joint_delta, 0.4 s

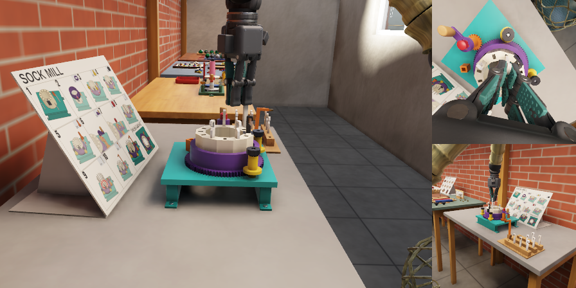R joints 142 22 44 114 -48 -59 27, 633 -45 204, -1 0 -100, -53 85 0, 5. Torso joints 545. Base. Camera 657 751 346, 3 -95 -30, -100 -4 3

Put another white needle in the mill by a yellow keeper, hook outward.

R498500498503495506497495 B500500500
